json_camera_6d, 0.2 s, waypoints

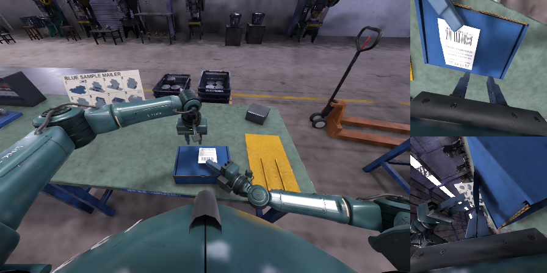R 18 107 548, -70 -39 59, 0 83 55, 0. L -47 21 590, 1 61 79, -100 1 0, 39. Base. Head 0 46. Camera 585, 0 -70 -72
{"right": {"position": [0.018, 0.107, 0.548], "rotation": [0.710, -0.392, 0.585, 0.003, 0.833, 0.554], "gripper": 0.000}, "left": {"position": [-0.047, 0.021, 0.590], "rotation": [0.006, 0.792, -0.611, -1.000, 0.008, 0.001], "gripper": 0.039}, "base": [0.000, 0.000, 0.000], "head": [0.001, 0.802]}

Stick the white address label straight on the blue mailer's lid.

{"right": {"position": [0.019, 0.127, 0.557], "rotation": [0.709, -0.393, 0.586, -0.002, 0.829, 0.559], "gripper": 0.000}, "left": {"position": [0.008, 0.050, 0.614], "rotation": [0.017, 0.792, -0.610, -1.000, 0.015, -0.009], "gripper": 0.039}, "base": [0.000, 0.000, 0.000], "head": [0.001, 0.801]}
